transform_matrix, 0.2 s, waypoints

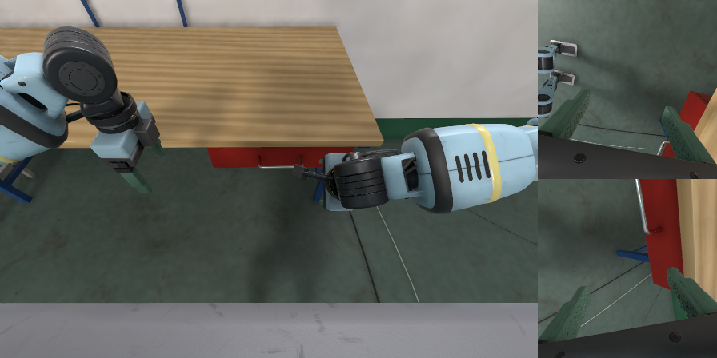R 503 -138 822, 57 1 -82, 82 1 57, 90. L 471 238 919, -1 0 -100, 100 0 -1, 85. Base. Head 0 55. Camera 195 0 1275, 57 0 -82, 0 -100 0
right matrix: -0.016 0.825 0.566 0.503 1.000 0.009 0.014 -0.138 0.006 0.566 -0.825 0.822; gripper: 0.090
left matrix: -0.004 1.000 -0.011 0.471 1.000 0.004 0.003 0.238 0.003 -0.011 -1.000 0.919; gripper: 0.085
base: 0.000 0.000 0.000
head: 0.000 0.960

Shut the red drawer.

right matrix: -0.015 0.941 0.338 0.474 1.000 0.013 0.008 -0.188 0.003 0.338 -0.941 0.872
left matrix: 0.002 1.000 -0.012 0.471 1.000 -0.002 -0.002 0.237 -0.002 -0.012 -1.000 0.919
